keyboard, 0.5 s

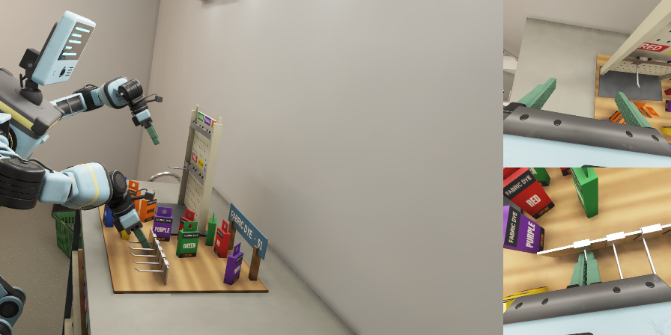R -219 546 1350, 54 81 20, 36 0 -93, 3. L -325 328 1898, 55 83 13, 23 0 -97, 110. Base. Camera 1420, 3 19 98, 98 -17 0

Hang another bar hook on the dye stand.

R> d3 r59 w29 x3
